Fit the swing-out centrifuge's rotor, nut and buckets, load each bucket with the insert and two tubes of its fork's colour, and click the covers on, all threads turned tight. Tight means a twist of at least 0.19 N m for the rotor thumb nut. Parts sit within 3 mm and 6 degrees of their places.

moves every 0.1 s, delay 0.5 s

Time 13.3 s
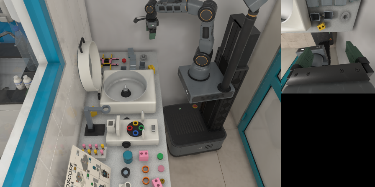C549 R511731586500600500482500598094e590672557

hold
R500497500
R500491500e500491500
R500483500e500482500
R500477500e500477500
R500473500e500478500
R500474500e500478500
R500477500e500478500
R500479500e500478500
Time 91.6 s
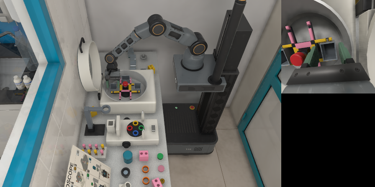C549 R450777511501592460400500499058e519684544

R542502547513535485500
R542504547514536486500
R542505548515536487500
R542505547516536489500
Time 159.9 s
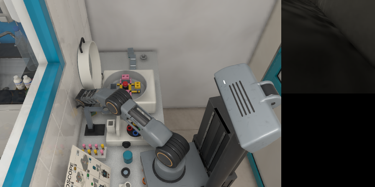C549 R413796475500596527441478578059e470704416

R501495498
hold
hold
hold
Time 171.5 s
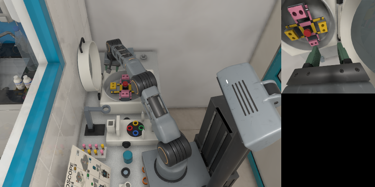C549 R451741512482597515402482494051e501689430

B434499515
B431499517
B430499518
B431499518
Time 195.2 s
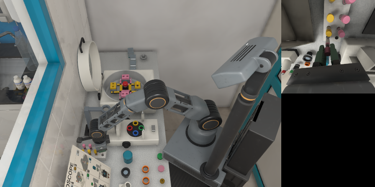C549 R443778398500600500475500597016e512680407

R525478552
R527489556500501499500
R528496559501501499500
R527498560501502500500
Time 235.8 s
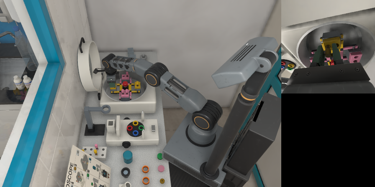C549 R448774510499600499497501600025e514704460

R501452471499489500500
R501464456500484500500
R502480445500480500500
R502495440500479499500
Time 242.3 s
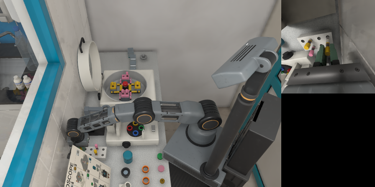C549 R416778400500600501400500501014e498708408

R547480539
R549485541
R548487542500499499500
R547487543
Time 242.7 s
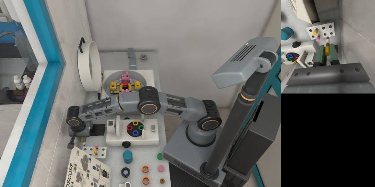C549 R424759406499600501400499501014e506688411

R545487545
R543487547
R539487550
R536487552
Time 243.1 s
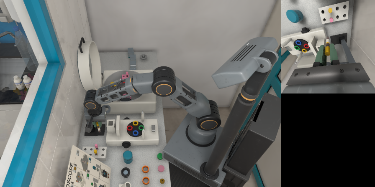C549 R444752423499600500400499500014e522668418

R531487554500499500500
R528487557
R524487559
R520487561
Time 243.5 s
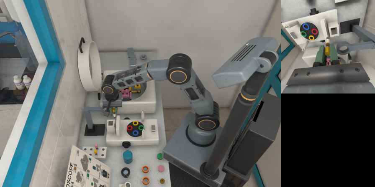C549 R463746442500600500400500500014e537659424

R516487562
R513488563501499499500
R511489564
R510491563
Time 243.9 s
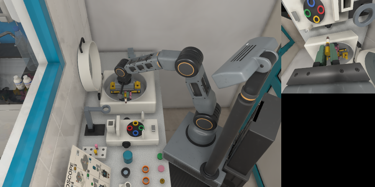C549 R476740465499600500400499499014e545656430

R510500562500500500500
R510513559
R508531546
R505545530
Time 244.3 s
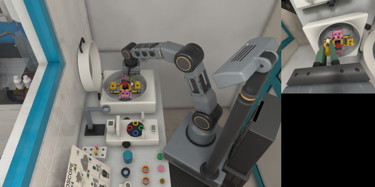C549 R482735491500600500400500498014e544659439

R502547515
R500541505
R500529500
R500519499
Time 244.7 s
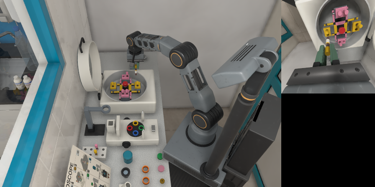C549 R488742516500600500400500498014e541668453

R500510499
R500503500500499500500
hold
hold
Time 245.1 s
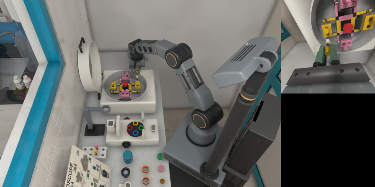C549 R488757519500600500400500498014e538674459

R500503501
R500505501
R500507501
R500508501
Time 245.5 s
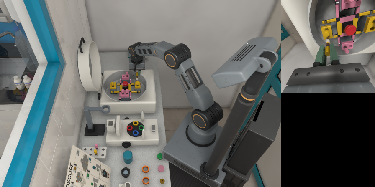C549 R488759518500600500400500497014e537674459

R500511501
R500513500
R500515500
R500517500
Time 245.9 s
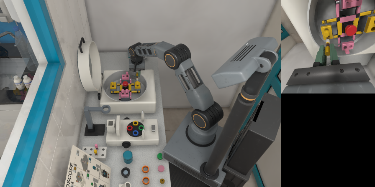C549 R488761519500600500400500497014e537675460

R500516500
R500514500
R500511500
R500509500
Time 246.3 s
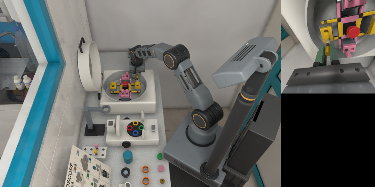C549 R488767519500600500400500497014e536677461

R500505500
hold
hold
hold
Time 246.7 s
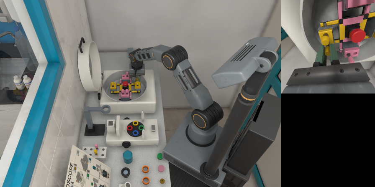C549 R488773519500600500400500497014e534680463

R500500500500500500511
hold
hold
hold
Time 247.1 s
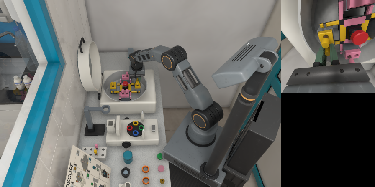C549 R488774519500600500400500497014e534680463

hold
hold
hold
hold
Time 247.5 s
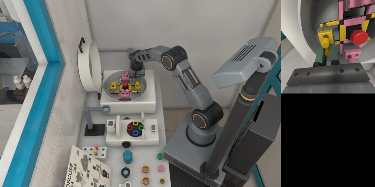C549 R488774519500600500400500497015e534680463

hold
R500491500
R500480498
R499471487499500500500
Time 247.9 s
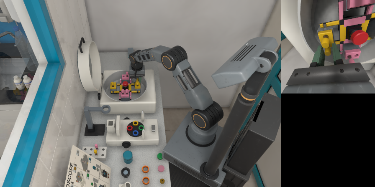C549 R488774519500600500400500497025e534680463

R499470472499501500505
R498478455498501500500
R497487442497500499500
R497494436497500499500
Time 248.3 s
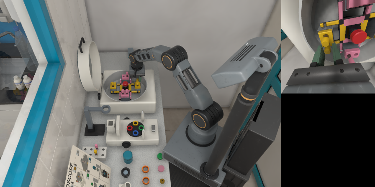C549 R488770519500600500400500497025e535678462

R497497435497501500500
R496499435497501500500
R494499435497500500500
R490499436497500500500
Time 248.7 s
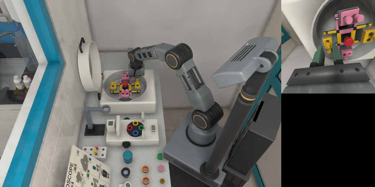C549 R487760501500600498400500498030e538668451

R487499437496501500500
R481499439496501500500
R476499439496500500500
R472499441497500500500
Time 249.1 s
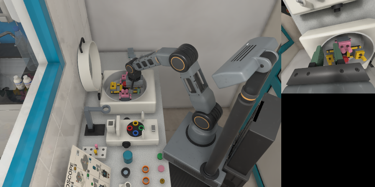C549 R484760474500600494400500499030e540660438

R468500443497501500500
R463500447496501500500
R460499449
R457499450497501500500
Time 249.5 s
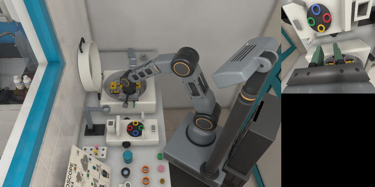C549 R475759445500599489400500499030e539658428

R456500452496501500500
R454504453
R455510454497500501500
R461523459497500501500
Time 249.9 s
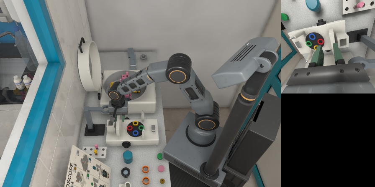C549 R461759425500599486400500500030e530662421

R469535468
R480539481
R490537490499500501500
R496529497
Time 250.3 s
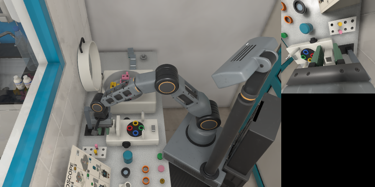C549 R442760405500598482400501501030e517673415

R498520500
R499510500
hold
hold
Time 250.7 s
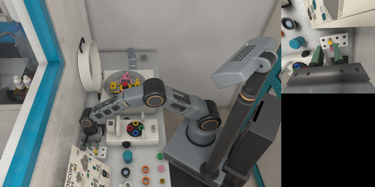C549 R433775396500598480400500501030e507686411

hold
R500505501
R500512501499501500500
R500517501
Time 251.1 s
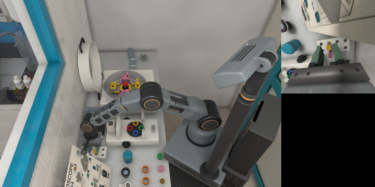C549 R433780396500598480400500501030e506688411

R500517501500500500500
R501516500
R500513500
R500508500
hold
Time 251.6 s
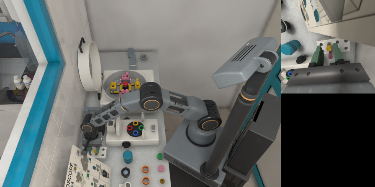C549 R433783396500598479400500502030e504691411

hold
R501499500500500500496
hold
R500500500
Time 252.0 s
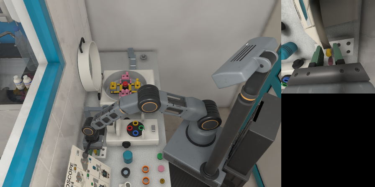C549 R433790396500598479400500501030e503694411

hold
R500500500500500500496
hold
R500500500500500500496
hold
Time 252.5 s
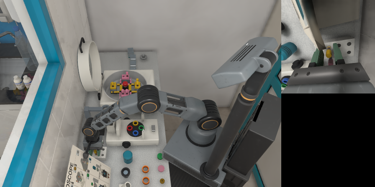C549 R433790396500598479400500501026e503694411

R500500500500500500496
hold
R500500500500500500496
hold
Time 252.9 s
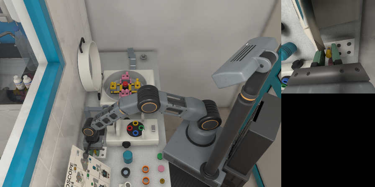C549 R433790396500598479400500501018e503694411

R500500501500500500496
hold
R500500500500500500506
hold
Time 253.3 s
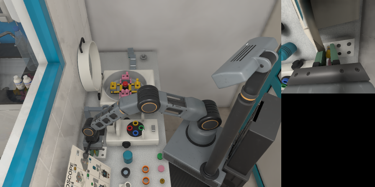C549 R433790396500598479400500501014e503694411

hold
R500491500
R500482500
R500475500
R500474500
R500466500
R500457501
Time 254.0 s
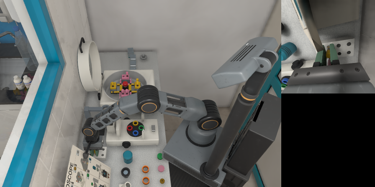C549 R433790396500598479400500501014e503693411

R500447501
R500440500
R500436500
R500436502500502499500
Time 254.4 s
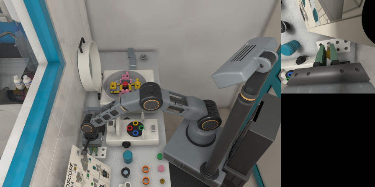C549 R433779396500598479400500501014e507687411

R500439510501508498500
R501443521502515497500
R504457539504527495500
R505474553505537493500
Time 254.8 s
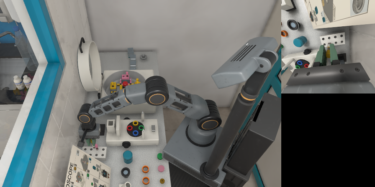C549 R433755396499598479400500501014e513677411

R506491561506543493500
R506501562506544494500
R506507562506545496500
R506508564507546497500
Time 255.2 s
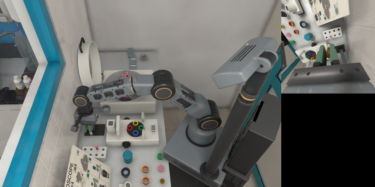C549 R434730402499598481402502518014e518672415

R507508563507546497500
R507507562506546498500
R506507563506545500500
R506507563506545501500
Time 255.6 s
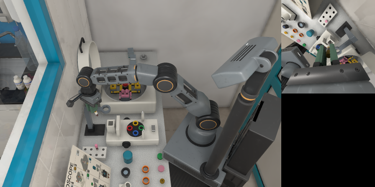C549 R437727428500599489432508573014e521670423

R506507563506546501500
R506507563507546502500
R506507563507546504500
R506507562506545505500
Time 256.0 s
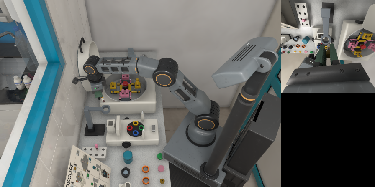C549 R440730455499600498493501600014e521672432

R506510562506545506500
R506516561506544506500
R505527554506539507500
R504537543505531506500
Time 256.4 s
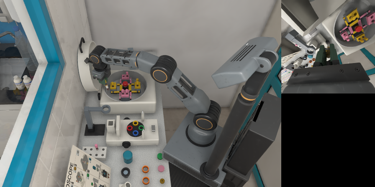C549 R443733482499600508557494582014e519678442

R502540527503520504500
R501537514502511503500
R500528505
R500519501500501500500
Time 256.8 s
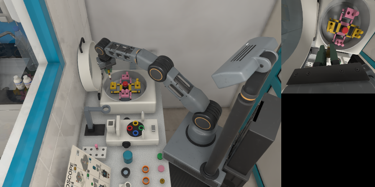C549 R447738508500599517596495529014e517690454

R500510500
hold
hold
hold
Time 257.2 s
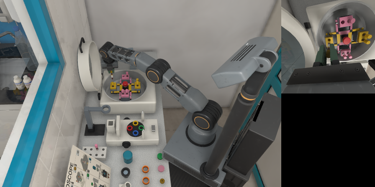C549 R448754518499598521600500503014e516697458

hold
R500503499500500501500
R501506499
R501507499500500501500
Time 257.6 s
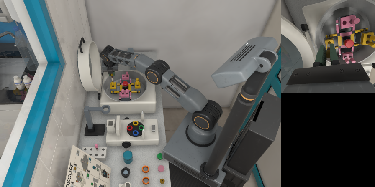C549 R448758519500598521600500503014e516698458

R501508499500500501500
R501510499
R500512500
R500515500
R500518500
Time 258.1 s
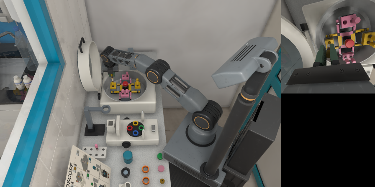C549 R448759518499598521600501503014e516697458

R500517500
R500516500
R500512500
R500509500
